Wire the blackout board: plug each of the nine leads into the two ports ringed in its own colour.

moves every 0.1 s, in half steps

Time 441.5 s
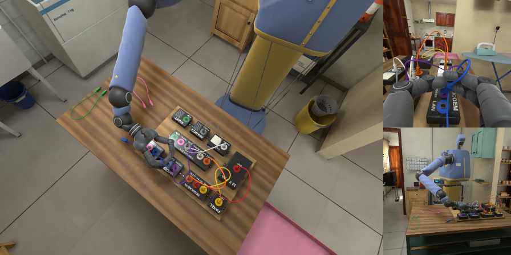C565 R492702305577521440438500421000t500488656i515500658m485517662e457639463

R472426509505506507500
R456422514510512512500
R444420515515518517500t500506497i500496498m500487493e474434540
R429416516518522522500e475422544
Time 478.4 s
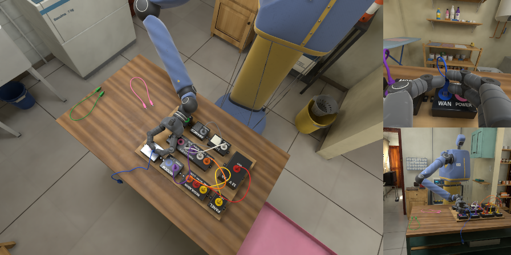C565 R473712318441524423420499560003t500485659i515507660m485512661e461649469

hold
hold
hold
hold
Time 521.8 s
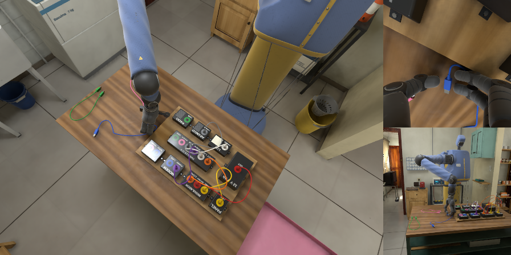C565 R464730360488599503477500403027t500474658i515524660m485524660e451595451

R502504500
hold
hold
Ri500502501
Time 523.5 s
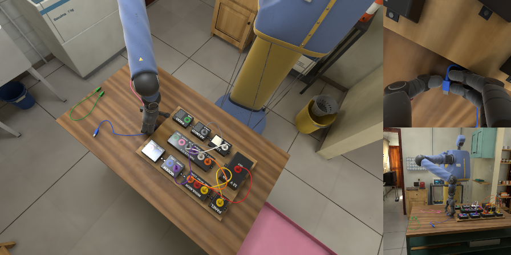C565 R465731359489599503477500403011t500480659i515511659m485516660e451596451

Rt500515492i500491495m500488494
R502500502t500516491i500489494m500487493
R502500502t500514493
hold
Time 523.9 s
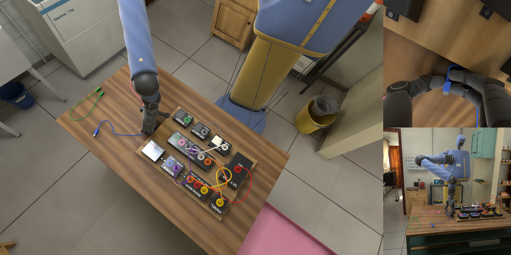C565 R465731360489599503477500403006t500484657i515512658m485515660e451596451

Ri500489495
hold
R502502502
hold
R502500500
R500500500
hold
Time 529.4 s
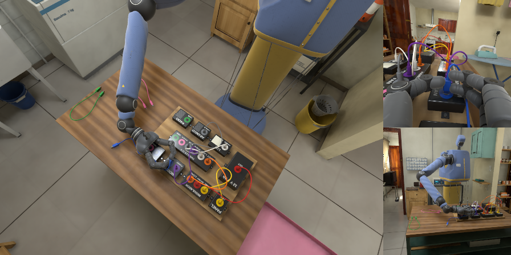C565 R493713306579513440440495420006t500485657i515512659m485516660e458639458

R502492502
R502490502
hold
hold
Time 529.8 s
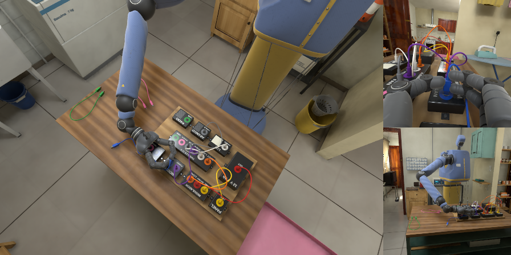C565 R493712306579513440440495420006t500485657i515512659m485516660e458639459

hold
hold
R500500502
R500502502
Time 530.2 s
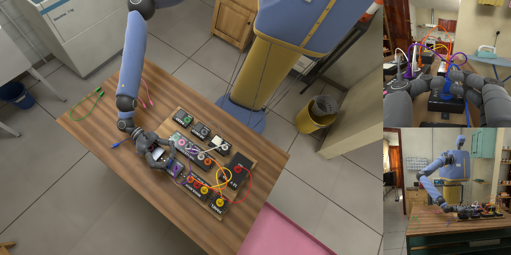C565 R493713306579513440440495420006t500485657i515512659m485516660e458639459

R501506504500498500500
R501508504
R502510502
R502510502
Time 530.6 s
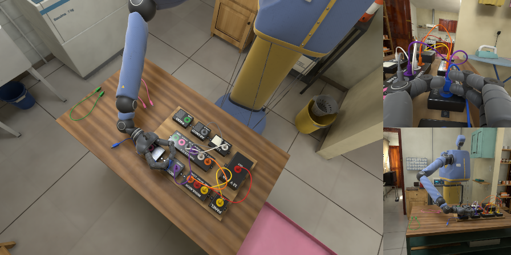C565 R493714306579513441441495420006t500485657i515512659m485516661e458640458

R502512502
R502516502
R502520502
R502520502
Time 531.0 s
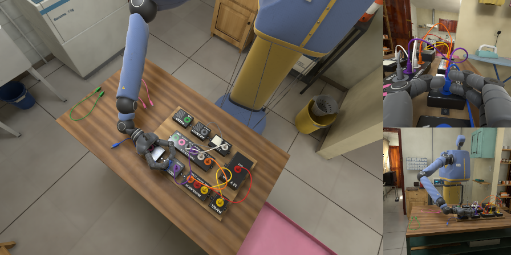C565 R492715306579513441441495420006t500485657i515512659m485515661e459641457

R504520503
R504526503
R504530503
R502534502
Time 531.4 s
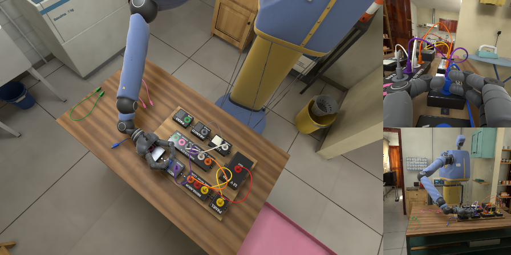C565 R493715306579513441441494420007t500484657i515512659m485515660e459641456

R502500502
hold
hold
R502500502
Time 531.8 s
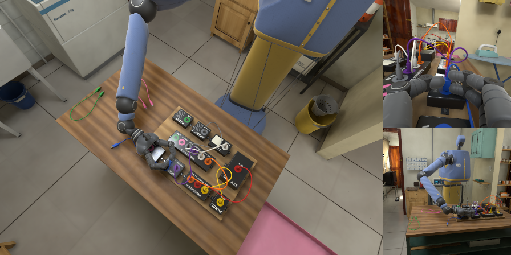C565 R492715306579513441441495420006t500484658i515511659m485515660e459641457

hold
hold
R504496503500500500500
hold
hold
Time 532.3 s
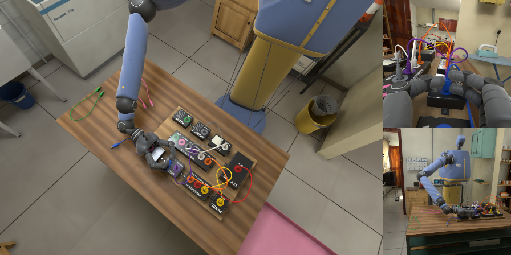C565 R493715306579513441441495420006t500484657i515511659m485515660e459640457

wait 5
Rt500514492m500487493
R502498502t500508495i500495497m500492495
R502500502t500499499i500505500m500501498
R502502502t500492501i500511501m500507500
Rt500491502i500511501m500508500
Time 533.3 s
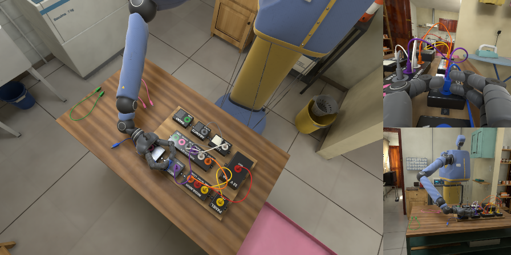C565 R493715307579513441441495420012t500482657i515515659m485517660e459641458

Rm500507500
Rt500497500i500503500m500506500
Rm500505501
Rt500501500
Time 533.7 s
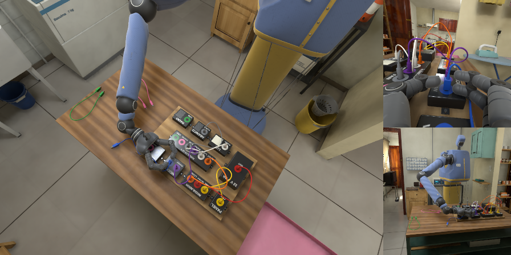C565 R492715307579513441441495420025t500475659i515523660m485522659e459641458

Rm500504501
R502500502
R500500502m500503501
R497500505
R487500514m500502501
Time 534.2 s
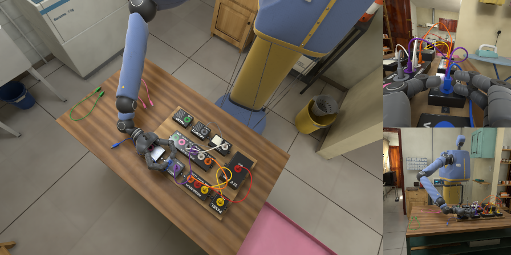C565 R492715307579513441441495420025t500476659i515523660m485525660e459641458

R475496521m500501501
R463488529500502500500m500499501
R461472533499502504500m500498500
R470438529493500515500m500498500
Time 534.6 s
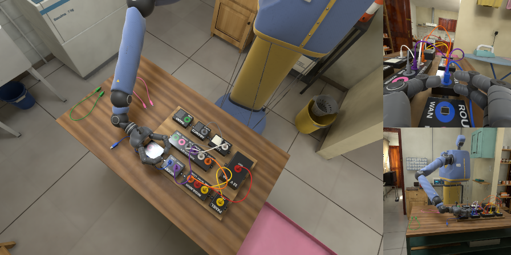C565 R484712313578515440440493420025t500476659i515523660m485525661e457638463

R478410518488498528500m500498499
R473404511487498542500m500498499e469408530
R457414512487500554500e473414533
R429444516491500564500e481428531
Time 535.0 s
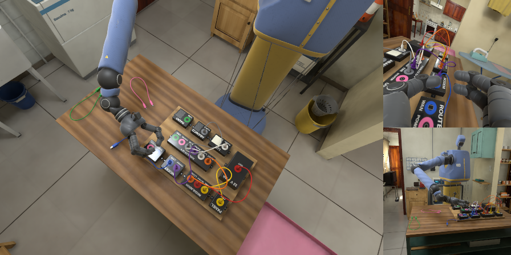C565 R476694315570533437447466422024t500476659i515523660m485523660e450620472

R401470523497502567500e485434523
R376486526500502569500e487442512
R366494528504500570500e493448505
R359494528510496573500e495458487
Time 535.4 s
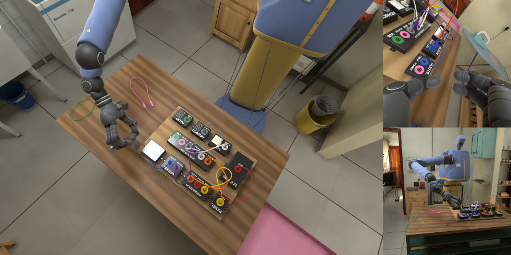C565 R448693321545563437470444423024t500476659i515523660m485523660e447607478

R366498528515490575500e496454469
R387504524524482574500
R409516518531476576500
R445540507540464574500
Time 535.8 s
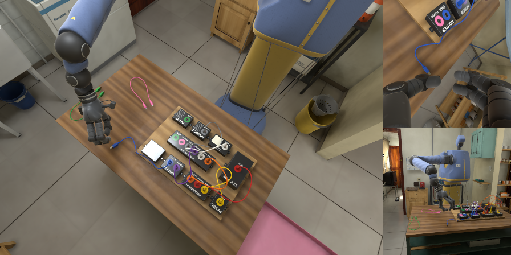C565 R426696326517585451506449414024t500476659i515523660m485523660e447597470

R475566503547456569500
R495582497551456559500e537482348
R502584498547464548500e542494355
R505564497530478531500e533506390
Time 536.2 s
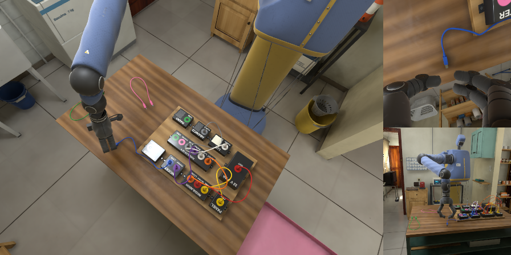C565 R421712327489598482547490412024t500476659i515523660m485523660e453592444

R504542501517490516500e523516435
R504516503
hold
hold
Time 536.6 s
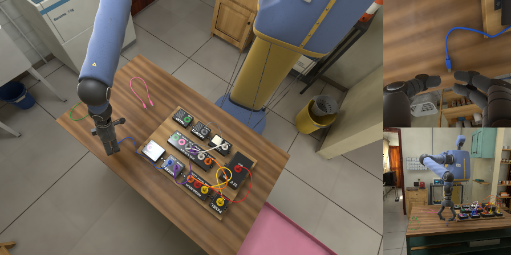C565 R421718328483598489552500414024t500476659i515523660m485523660e455593437

hold
hold
hold
R509506506500496500500
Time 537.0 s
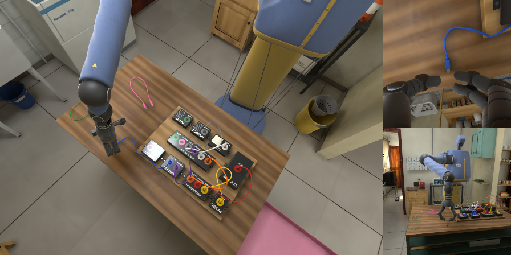C565 R421719327483598489552500415024t500476659i515523660m485523660e455593436

R516514509500490500500
R523518515500484500500
R529518516500482502500
R525518515500484502500
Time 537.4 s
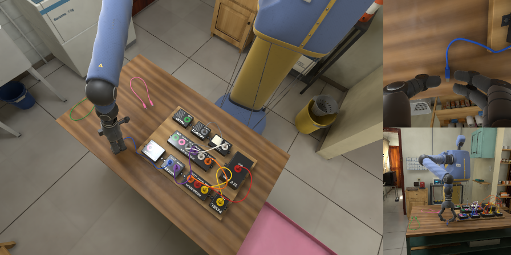C565 R425723330483598488560500420024t500476659i515523660m485523660e454595440

R520518510500488500500
R511518504
R506520501
R504516501
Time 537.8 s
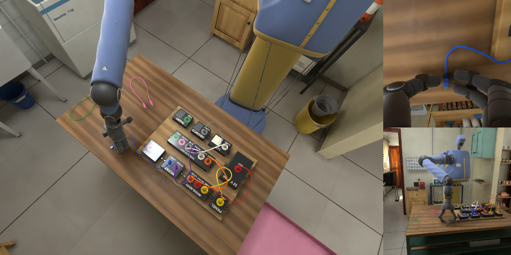C565 R427728331484598487564500423024t500476659i515523660m485523660e454597440

R504512503
R504506501
R502504500
R502500500
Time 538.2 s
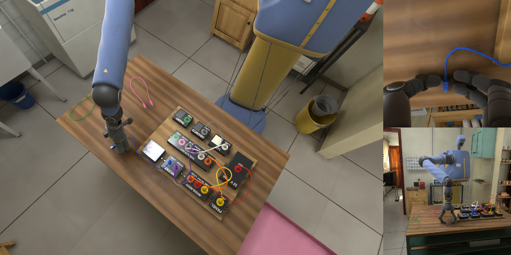C565 R427730331484598487564500423024t500476659i515522659m485523660e454598440

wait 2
Rt500505500i500496501m500495500
hold
Rm500495500
Rt500503500i500496501m500495500
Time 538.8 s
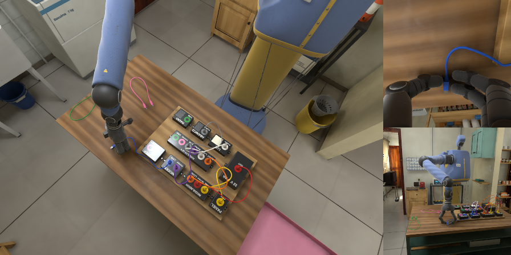C565 R427730331484598487564500423015t500481659i515519659m485518660e454598440

Rt500503500i500496501m500495500
Rt500503500i500496501m500495500
Rt500504500i500496501m500495500
R502500502t500499500i500496501m500501500
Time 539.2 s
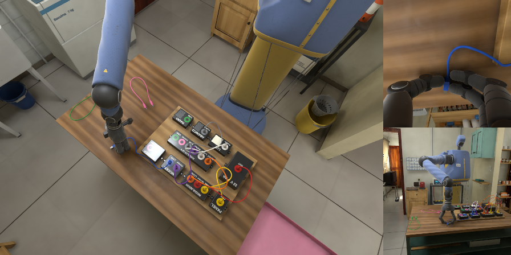C565 R427730331484598487564500423009t500483659i515515659m485514660e454598440

Rt500498499i500496500m500501499
R502502502i500496501
Ri500496501
Ri500496501
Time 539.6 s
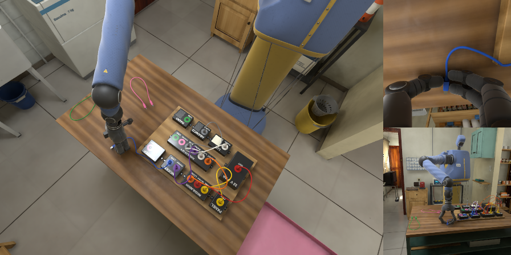C565 R427730331484598487564500423009t500481659i515510659m485515660e454599440

Ri500496501
Ri500496501
R501502504t500505498i500499500m500498499
Rt500512494i500494496m500492496
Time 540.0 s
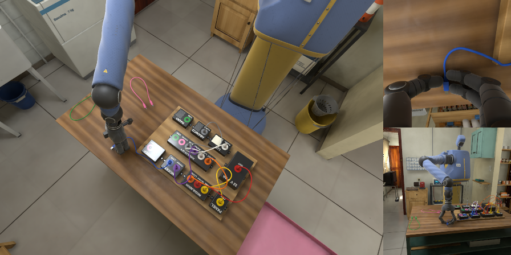C565 R427730330484598487564500423007t500481659i515507659m485515660e454599440

Rt500518490i500489493m500486493
Rt500518489i500487492m500485492
hold
Rt500518489i500486493m500486493
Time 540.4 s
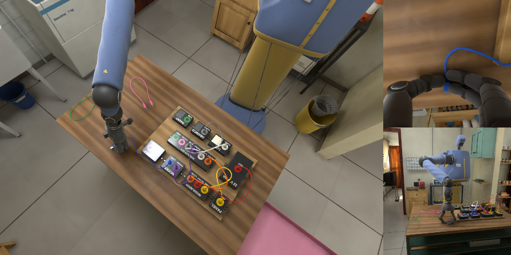C565 R427731331484598487564500423003t500484658i515507658m485513659e454599440

R504502503
hold
hold
R503490505
R503476505
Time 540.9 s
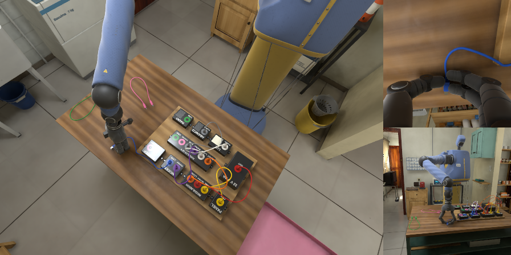C565 R427731331484598487564500423003t500484658i515507658m485513659e454598440

R502446502496498501500t500517490
R504422501490500500500t500514492i500489495m500489495
R505404503476506495500
R510396502461512492500e471476614
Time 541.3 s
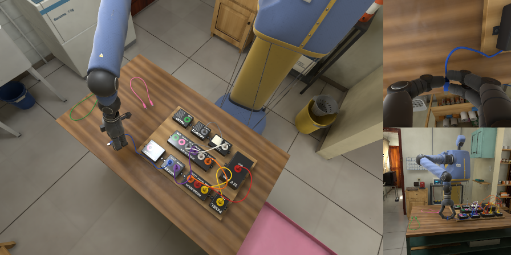C565 R427719331484597482564496423003t500484659i515507659m485513660e451593451

R517406506447520487500t500516490i500487493m500487493e471484641
R530426502440526484500t500518489i500485492m500485492
R542450503439532479500t500519488i500485491m500484491
R553470501442534476500
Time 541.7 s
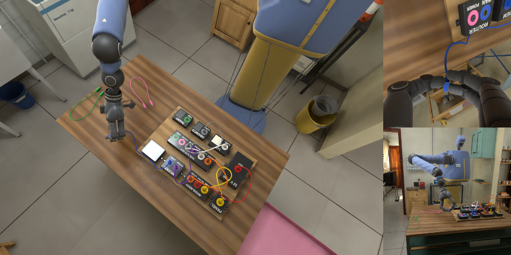C565 R433700330487583446546457422003t500485659i515507660m485513660e446594481

R563488501444536472500i500485491
R567496501447536469500e505538575
R567498503448538463500e507536557
R567498503451538461500e506536540
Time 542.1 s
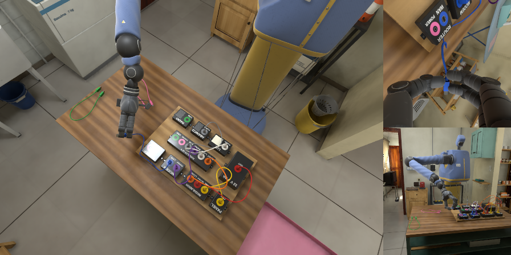C565 R446698329484561423512423437003t500485659i515507660m485513660e447601497

R567502503453538458500e505542524
R565502501452538454500e505546505
R565502503453540450500e506550493
R567502503452540445500e506556479
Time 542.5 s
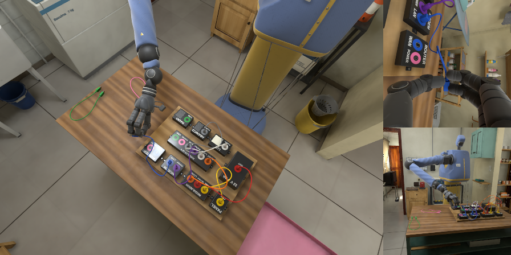C565 R459697330477541412469411467003t500485659i515507660m485513660e448609499

R567502501451542439500e509566467
R567502501450544435500e512576453
R565502501450544433500e516584444
R565502501449546428500e523598435
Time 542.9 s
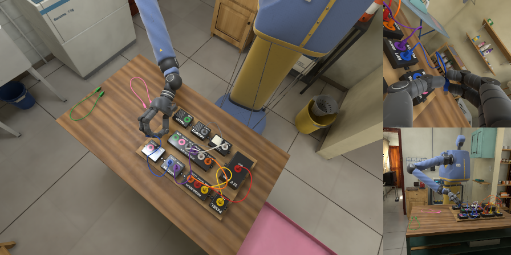C565 R472697330464524410427432511003t500485659i515507659m485513660e450623491

R559504502450546426500e530602431
R551510500453544431500e535602428
R537520491459540439500e539596428
R522534484469534451500e539586437
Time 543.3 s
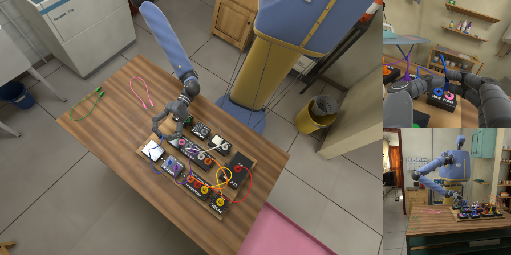C565 R481699329447519417415484550003t500485659i515507659m485513660e456642477

R501540474480524469500e531560449
R485546464491514486500e520536461
R477532463e511514476
R476516467e503500484
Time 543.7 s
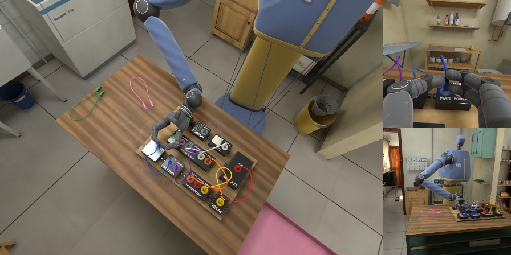C565 R478707323441520422420501560003t500485659i515507659m485513660e461651469

R484504476
R491500484
R497496493m500485492
Rt500516491i500488494m500488494
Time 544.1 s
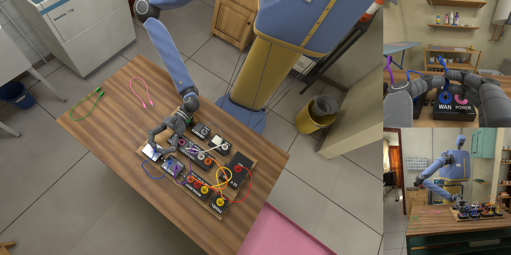C565 R475708318441520422420501561003t500485659i515507659m485513660e461650467

Rt500514491i500489494
hold
hold
hold
hold
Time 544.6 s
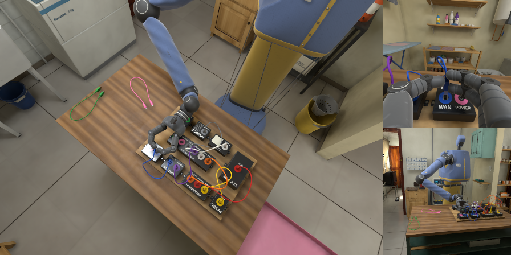C565 R475708318441520422420501560003t500484659i515507659m485513660e461650467

hold
hold
Re497490493
Re491476482
Re489466475
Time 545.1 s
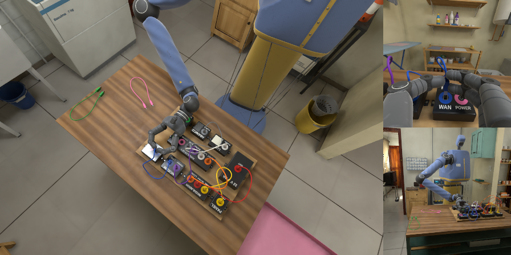C565 R475708318441520422420501560003t500484659i515507659m485513660e460648465

Re489464473
Re491466474
R504496501e491466474
Re493466472
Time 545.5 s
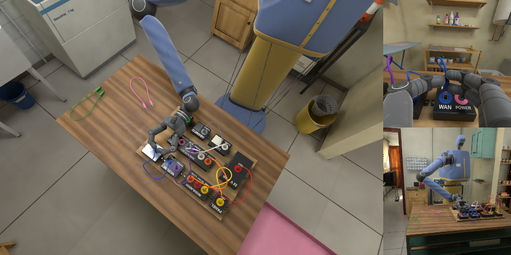C565 R475708318441520422420501560003t500484659i515507659m485513660e458641459

Rt500516491i500488494e493466472
Rt500515491i500489494e494464470
Re496466471
Rt500516490i500488494e496462471
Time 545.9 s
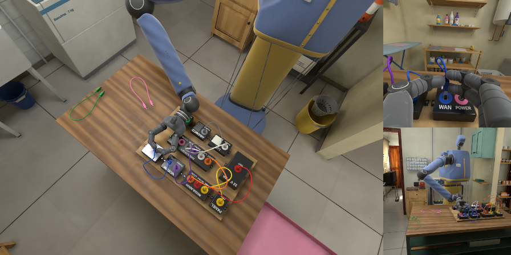C565 R475708318441520422420501560003t500485660i515507660m485513660e457633453

Rt500515491e498466469
Re499466467
Re501466467
Re501454457
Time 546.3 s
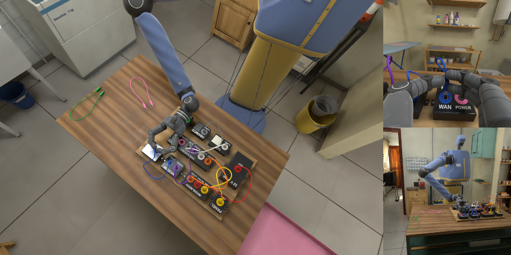C565 R475709318441520422420501560003t500484660i515507660m485513660e457627446

Rt500516489i500488493e503458458
Rt500515490e501472476
Ri500489494
hold
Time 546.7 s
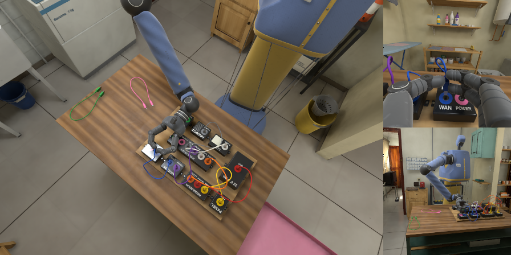C565 R475708318441520422420501560003t500484660i515507660m485513660e457620440

hold
hold
R504498501
R505502503502502498500
R507506506507502497500e493504523
